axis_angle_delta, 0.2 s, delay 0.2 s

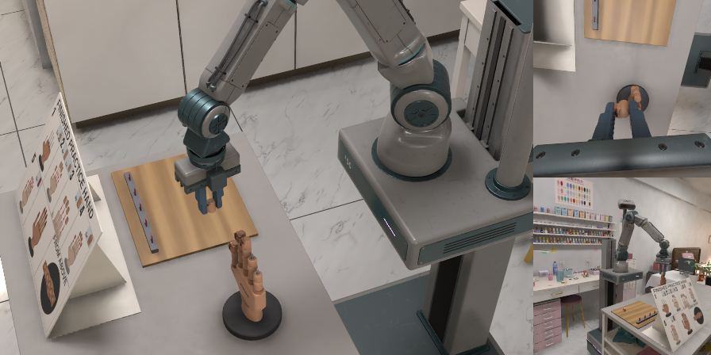R 508 39 255, 1 0 -100, -99 -17 -1, 20. Base. Camera 796 1143 1470, -24 -66 -71, -93 35 -1

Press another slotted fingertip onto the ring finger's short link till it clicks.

position: -3.5 8.9 0.5; rotation: 0.06 0.07 -1.00 4.4; gripper: 1.1
base: 0.0 0.0 0.0
